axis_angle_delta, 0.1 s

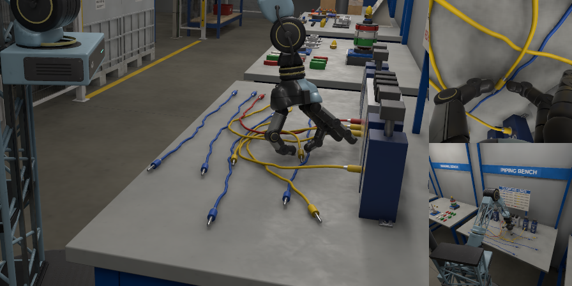R 683 -236 853, 15 -16 -97, 96 25 11, 22, tips 0 -24 158, 30 124 158, 0 21 160, -30 125 157. Base. Camera 368 -1426 1293, 9 94 -33, 100 -8 4

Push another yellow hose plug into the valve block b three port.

position: -0.7 0.1 -0.1; rotation: 0.06 0.16 -0.98 4.1; thumb: 0.0 -0.1 0.0; index: 0.0 0.1 -0.1; middle: 0.0 0.0 0.0; ring: 0.0 0.0 0.1
base: 0.0 0.0 0.0
